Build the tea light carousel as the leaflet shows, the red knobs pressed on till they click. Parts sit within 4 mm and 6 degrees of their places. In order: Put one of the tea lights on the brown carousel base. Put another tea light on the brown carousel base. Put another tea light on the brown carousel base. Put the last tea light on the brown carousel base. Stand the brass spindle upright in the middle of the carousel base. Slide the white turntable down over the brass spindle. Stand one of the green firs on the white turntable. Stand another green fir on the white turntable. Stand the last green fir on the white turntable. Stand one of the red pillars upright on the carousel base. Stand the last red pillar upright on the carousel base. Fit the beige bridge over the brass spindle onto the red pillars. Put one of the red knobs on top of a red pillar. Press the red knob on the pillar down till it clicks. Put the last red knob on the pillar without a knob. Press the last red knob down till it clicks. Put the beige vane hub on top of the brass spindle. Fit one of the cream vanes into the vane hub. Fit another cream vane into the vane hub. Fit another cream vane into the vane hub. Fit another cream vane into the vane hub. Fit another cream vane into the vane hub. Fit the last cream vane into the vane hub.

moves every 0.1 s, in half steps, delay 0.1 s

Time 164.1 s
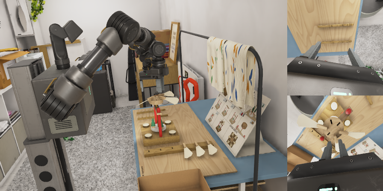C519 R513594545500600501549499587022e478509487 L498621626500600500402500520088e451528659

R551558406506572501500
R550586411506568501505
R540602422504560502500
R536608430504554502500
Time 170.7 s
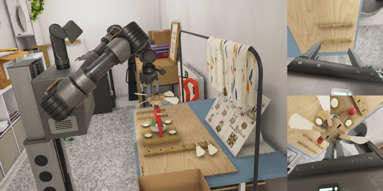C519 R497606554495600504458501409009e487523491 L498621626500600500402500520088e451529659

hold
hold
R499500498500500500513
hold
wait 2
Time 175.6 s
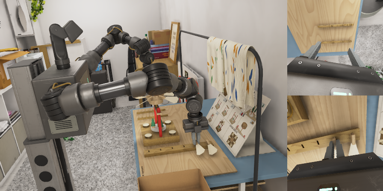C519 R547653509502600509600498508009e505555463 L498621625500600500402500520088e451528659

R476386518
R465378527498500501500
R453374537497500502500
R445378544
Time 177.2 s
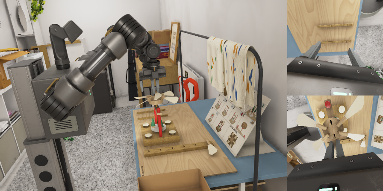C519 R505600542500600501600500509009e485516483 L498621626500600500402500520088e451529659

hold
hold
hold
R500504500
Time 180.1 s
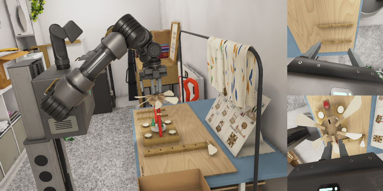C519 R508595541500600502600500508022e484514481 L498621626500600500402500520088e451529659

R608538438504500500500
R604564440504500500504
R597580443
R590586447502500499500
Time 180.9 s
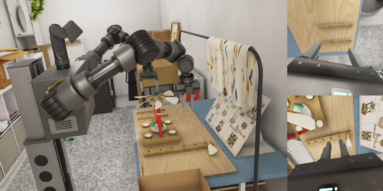C519 R546619520500600505600499508026e498536475 L498621626500600500402500520088e451529659

R568612461503500498500e535606503
R559612467e530612509
R545608474e521608515
R531594482e514590517
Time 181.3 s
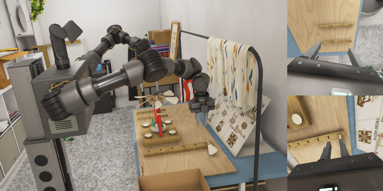C519 R559640512500600507600499508026e504556478 L498621626500600500402500520088e451528659

R516572492
R506544498
R501520502
hold
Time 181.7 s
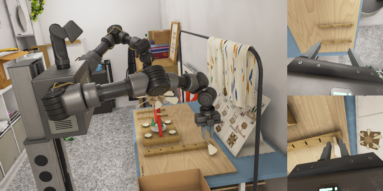C519 R562652511501600507600499508026e505565480 L498621626500600500402500520088e451528659

hold
hold
R500512500502502499500
R500524500503502501500
R499532498
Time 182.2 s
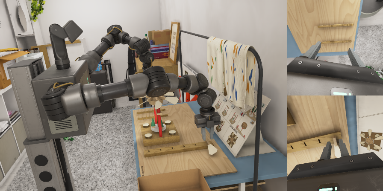C519 R562654511501600508600498508026e505567479 L498621626500600500402500520088e451528659

R500528500
R500518500502500499500
hold
hold
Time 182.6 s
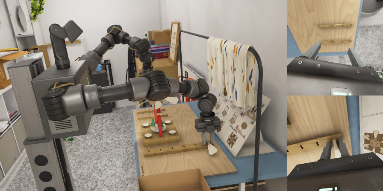C519 R562659511501600509600498508026e505569479 L498621626500600500402500520088e451528659

R499498498500500500474
hold
hold
R500500500
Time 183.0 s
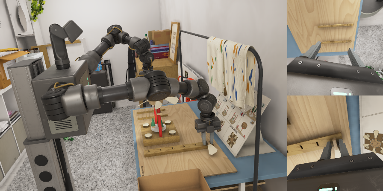C519 R562658511501600509600498508012e505569479 L498621626500600500402500520088e451528659

hold
hold
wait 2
R500480500
R500454500500504500500
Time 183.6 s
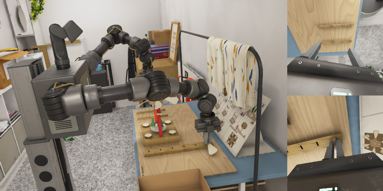C519 R562658511501600509600498508009e505569479 L498621626500600500402500520088e451529659

R497420502501526502500
R490402506500552504500
R483392514500576507500
R475394521499590510500
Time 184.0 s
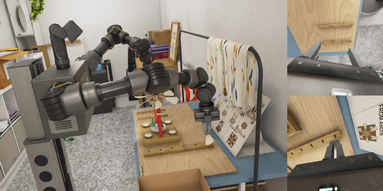C519 R560640512502600509598500478009e504558477 L498621625500600500402500520088e451528659

R467398526500596512500e486432504
R460406530500598512500e482426502
R455412534499598510500e478422500
R451418538499600510500e475428502
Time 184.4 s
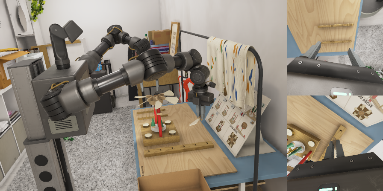C519 R553622517501600508564506423009e501544477 L498621626500600500402500520088e451529659

R447422543499600510500e474432507
R442426547499600510500e471436511
R438428552499600510500e468436516
R435434554500600507500e466438517
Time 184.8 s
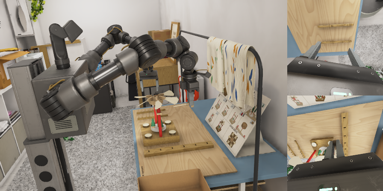C519 R542607526500600507502507400009e496531478 L498621626500600500402500520088e451528659

R428438558500600507500e466444522
R425442560499600510500e464450525
R419446566499600510500e464456533
R415454571499600510500e462456536
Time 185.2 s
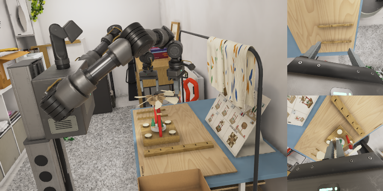C519 R528595538500600507440505421009e489521483 L498621625500600500402500520088e451529659

R408466578498600508500e464466540
R404480580498598508500e469478544
R409508577500588507500e486504542
R425534565499570506500e496516538
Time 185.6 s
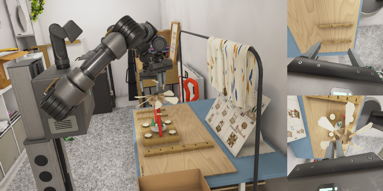C519 R510591553500600506404501472009e483516491 L498621626500600500402500520088e451528659

R453548542500542504500e505520523
R480542520501520502500e508516512
R496526505
hold
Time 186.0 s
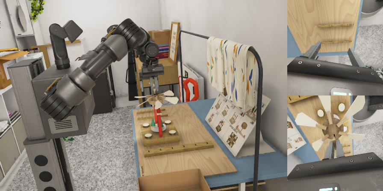C519 R504599558499600506400500492009e484520494 L498621626500600500402500520088e451528659

hold
hold
hold
R502504499
R502510499
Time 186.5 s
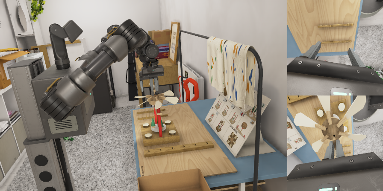C519 R504600558499600506400500492009e484520494 L498621626500600500402500520088e451528659

R502512499501500502500
R500512500
R500512500
R499512498
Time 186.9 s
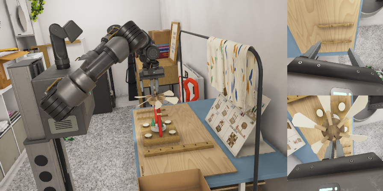C519 R504602558498600507400499492009e485522494 L498621626500600500402500520088e451528659

R500512500
R500512500
R500514500
R500514500
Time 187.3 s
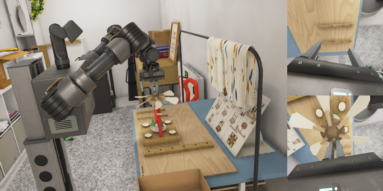C519 R504605558498600507400499492009e486523494 L498621626500600500402500520088e451528659

R500510500
hold
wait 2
R500500500500500500513
hold
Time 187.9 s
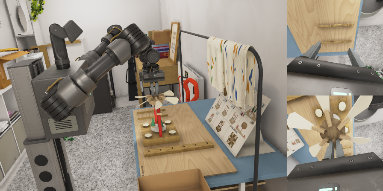C519 R504606559498600507400499492009e487524494 L498621626500600500402500520088e451528659

hold
hold
R499490498
R499470498
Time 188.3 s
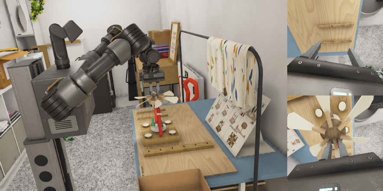C519 R504606559498600507400499492022e487524494 L498621626500600500402500520088e451528659

R499444491
R501420476
R504418443
R507440400497500499500e491450411
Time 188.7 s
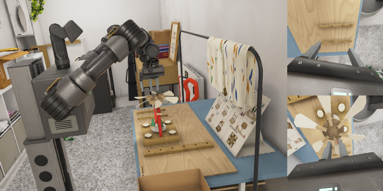C519 R504595556499600507400499492022e483516489 L498621626500600500402500520088e451528659

R509476366496500500504e506466382
R511508353496500500500e515488372
R512530352496500500506e520506368
R511546358e517518375
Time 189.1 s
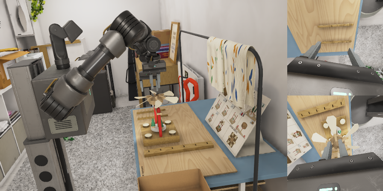C519 R506591531499600505400500492028e486512465 L498621625500600500402500520088e451529659

R509554361496500500500
R508560364494500499500
R509564366
R510570368e499540394
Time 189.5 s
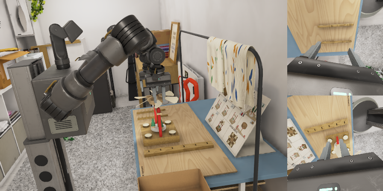C519 R508601504500600502400500492028e488519442 L498621626500600500402500520088e451528659

R508572376497500499503
R507570389496500500500
R503562412
R503550446497500499500
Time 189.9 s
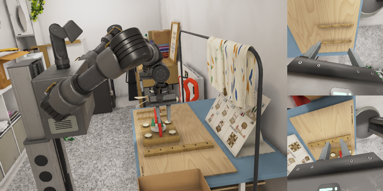C519 R510615481500600501400500492031e487527425 L498621625500600500402500520088e451528659

R503534475
R502518492
hold
hold
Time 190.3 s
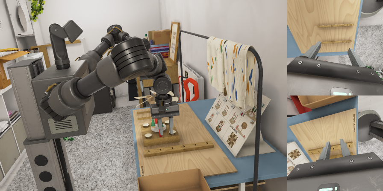C519 R511621476500600500400500492031e488530423 L498621625500600500402500520088e451528659

hold
hold
hold
hold
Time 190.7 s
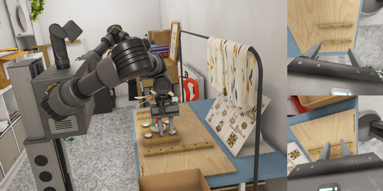C519 R511621476500600500400500492031e488530423 L498621625500600500402500520088e451528659

hold
hold
hold
hold
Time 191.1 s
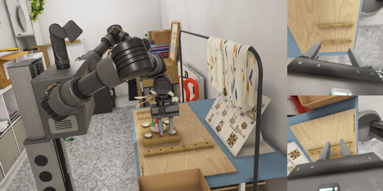C519 R511621476500600500400500492031e488530423 L498621625500600500402500520088e451528659

done
